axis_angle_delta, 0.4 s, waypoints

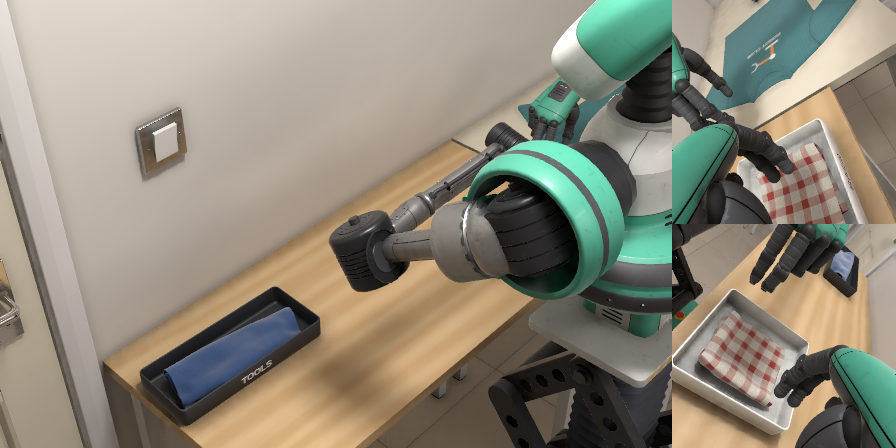R 375 -362 133, 0 0 -100, 2 100 0, 52, tips 15 13 125, 24 80 125, 6 80 125, -10 40 66, -21 39 60. L 282 -179 137, 1 -1 -100, -19 98 -1, 52, tips 15 -13 124, 24 -80 126, 6 -81 126, -10 -40 66, -21 -39 60. Base. Camera -503 1033 1227, 58 -53 -62, -69 -72 -3

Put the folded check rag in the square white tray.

right position: 0.0 0.0 0.0; rotation: -0.50 0.86 0.03 0.2; gripper: 5.2; thumb: 0.0 0.0 0.0; index: 0.0 0.0 0.0; middle: 0.0 0.0 0.0; ring: 0.0 0.0 0.0; little: 0.1 0.0 -0.1
left position: -0.1 0.1 0.0; rotation: 0.37 0.22 -0.90 1.0; gripper: 5.2; thumb: 0.0 0.0 0.0; index: 0.0 0.0 0.0; middle: 0.0 0.0 0.0; ring: 0.0 -0.1 0.0; little: 0.0 0.0 0.0
base: 0.0 0.0 0.0
